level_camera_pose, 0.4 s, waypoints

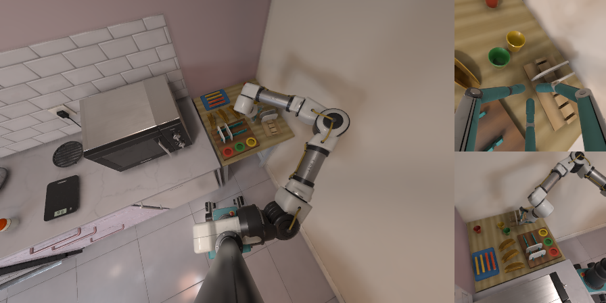R 180 811 603, 37 81 45, 79 -2 -61, 21, tips 0 -16 200, 15 9 200, -14 8 199. Base. Camera 1814, 0 92 38, 100 0 0
R545703401537581545579498439021t500500500i500500500m500500500 B500500500

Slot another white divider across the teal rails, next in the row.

R564703411553581525543500410021t500499500i500501499
